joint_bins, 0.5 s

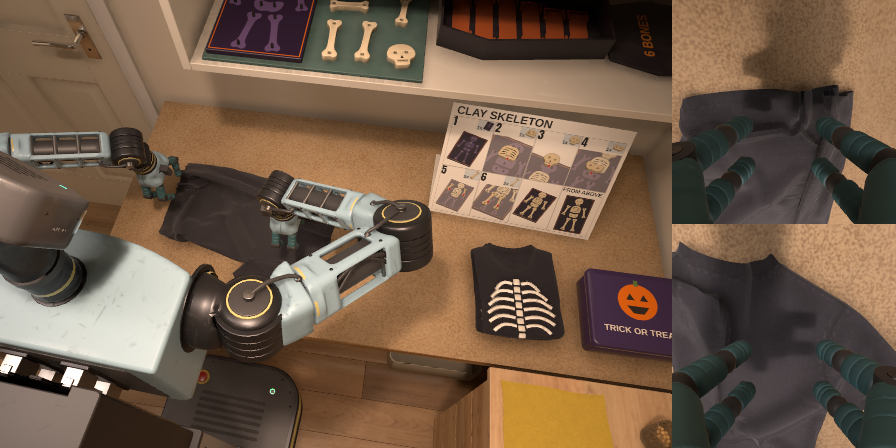R joints 77 49 -110 113 -118 64 74, 410 -174 108, 12 0 -99, -99 0 -12, 47, tips 19 -31 131, 19 31 131, -19 32 131, -19 -31 131. L joints 68 44 -96 102 -124 66 67, 484 166 109, 24 0 -97, 97 0 24, 46, tips 18 31 131, 19 -31 131, -19 -31 131, -19 31 131. Torso joints 823. Base. Camera -107 -388 1164, 47 9 -88, 19 -98 0

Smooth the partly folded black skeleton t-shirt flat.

114 123 125 145 116 135 159 101 128 129 128 128 129 128 128 129 128 128 127 128 124 135 126 133 146 133 112 88 128 127 128 128 128 128 128 128 128 128 128 128 128 128 128 128
